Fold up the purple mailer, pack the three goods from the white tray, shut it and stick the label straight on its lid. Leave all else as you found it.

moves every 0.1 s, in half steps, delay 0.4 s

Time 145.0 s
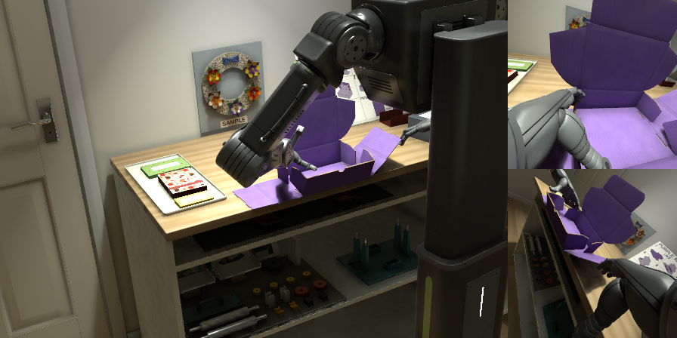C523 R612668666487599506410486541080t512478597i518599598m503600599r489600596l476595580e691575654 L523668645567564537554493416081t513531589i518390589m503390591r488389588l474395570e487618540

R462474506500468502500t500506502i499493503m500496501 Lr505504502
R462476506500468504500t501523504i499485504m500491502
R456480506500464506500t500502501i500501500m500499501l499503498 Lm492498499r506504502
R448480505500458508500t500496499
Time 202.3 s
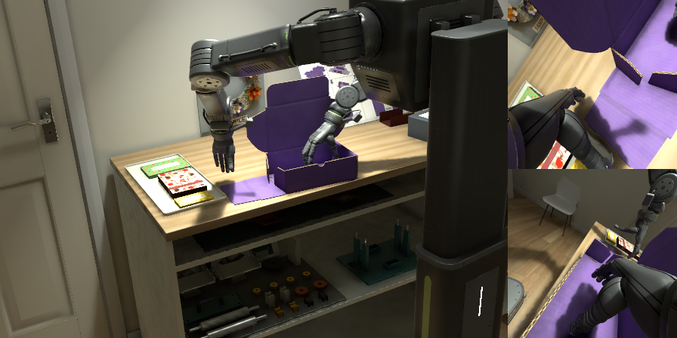C523 R540677660506599484405500469076t513495605i517584605m503584606r490583602l477581589e626602677 L472677650505590456508456411081t512532589i518390590m503389591r490389588l474395570e473582590

R513502481498494500500 L516504465498494500500
R515500483500492500500 L520504459498492498500m501504503
R519498481500490500500 L524502453498490498500
R523498479500488500500 L527502446496488498500m501505504e484498465
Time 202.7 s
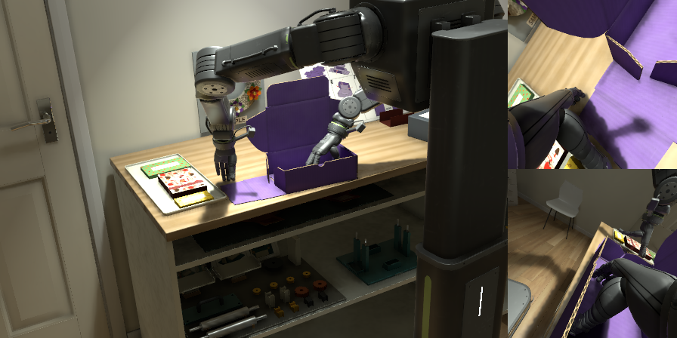C523 R542682654507598481405500468076t513495605i517584605m503584606r490583602l477581589e627605675 L473681647504590457509457410081t512532589i518390590m503387589r490389588l474395570e472583588

R523498477500486500500i501499500 L529502442496486500500m501506504
R521500479500486500500 L529502442496486500500m501506504
R519500481500488500500 L527504446496488498500
R515500483500490500500 L524504457498490498500m500505503
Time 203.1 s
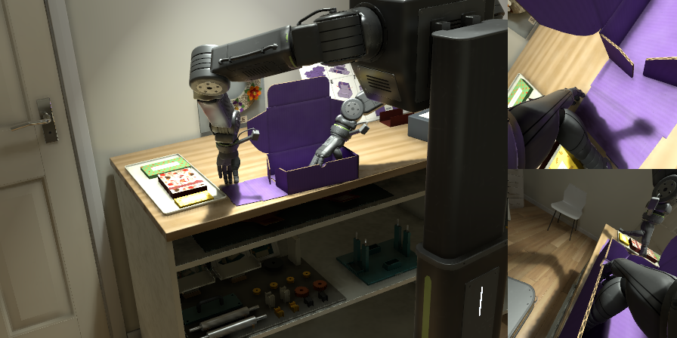C523 R545682651508598481407500464076t513495605i517584605m503584606r490583602l477581589e628605675 L476681642506591458513458410081t512532589i518390590m503387589r490389588l474395570e469581583

R508498496504494502500 L518496469
R491496522512502505500e494490508 L507478484496496498500m500504503
R476494545520506509500e491486511 L503468486500498498500
R471496556523508511500e488488509 L510474465508500502500m500498499
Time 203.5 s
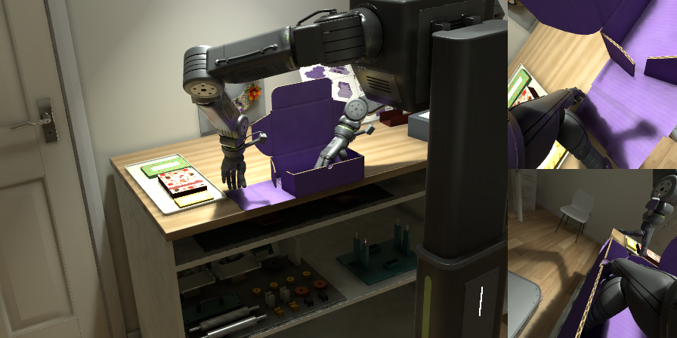C523 R548682648509598481410500457076t513495605i518583605m503584606r490583602l477582589e630605675 L480681633509591458520458412081t512532589i518390590m504389590r490389588l474395570e467580576

R473498552523506511500e488492505 L528490426520500505500m500497498
R478506539519504509500 L550506379537500510500m500497498
R485516527514502507500 L564512350549500511500
R491522515 L566518344557500513500
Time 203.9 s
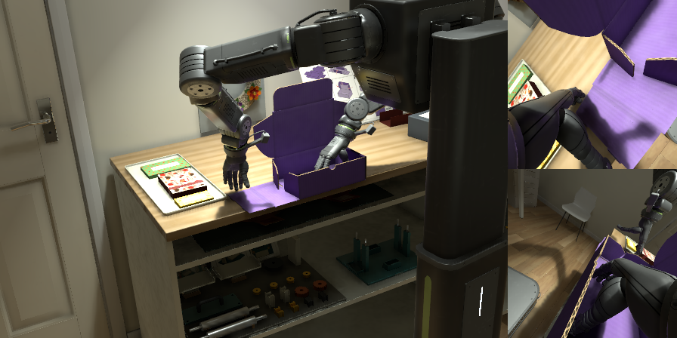C523 R546682652506599489410500457076t513495605i518583605m503584606r490583602l477582589e629603677 L481678630510591459522458412081t512532589i518390589m504393593r490389588l474395570e465578571

R498524504 L560528355557500513500
R500516502 L551548371557500513500
L544570394555500511500e537552440
L534586432545496510500
